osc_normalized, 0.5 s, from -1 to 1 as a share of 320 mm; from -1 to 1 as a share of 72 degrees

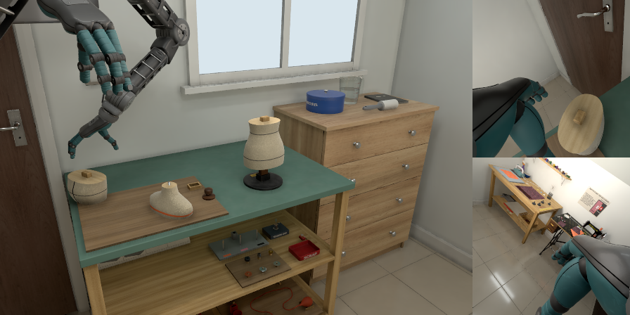R 456 -233 553, 2 7 -100, 97 -25 0, 96, tips 15 -12 123, 21 106 124, 4 106 125, -13 107 122. L -62 162 208, -11 10 -99, 67 74 0, 96, tips 15 23 117, 21 -117 117, 4 -118 119, -13 -118 115. Base. Camera 896 -635 649, -42 82 -38, 89 45 -1

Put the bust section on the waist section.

[0.000, 0.000, 0.000, 0.000, 0.000, 0.000, -1.00, 0.000, 0.000, 0.000, 0.000, 0.000, 0.000, 0.000, 0.000, 0.000, 0.000, 0.000, 0.000, -0.108, -0.004, -0.076, 0.065, 0.102, 0.250, -1.00, 0.000, 0.000, 0.000, 0.000, 0.000, 0.000, 0.000, 0.000, 0.000, 0.000, 0.000, 0.000, 0.000, 0.000, 0.000]
